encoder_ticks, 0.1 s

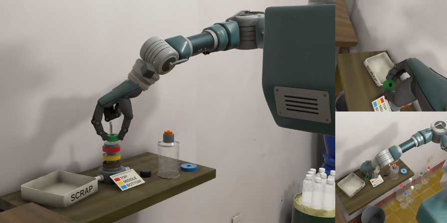R joints 95 16 -101 105 -121 55 -122, 496 159 157, 3 2 -100, 73 69 3, 22, tips 14 29 124, 24 65 125, 6 67 125, -10 42 56, -22 42 51. Torso joints 730. Base. Camera -334 798 412, 70 -69 -19, -70 -71 0
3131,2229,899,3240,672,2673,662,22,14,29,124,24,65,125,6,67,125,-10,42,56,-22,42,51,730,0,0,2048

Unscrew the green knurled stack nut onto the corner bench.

3068,2199,869,3249,564,2686,758,7,16,47,118,23,57,122,6,58,122,-10,43,56,-21,41,52,730,0,0,2048
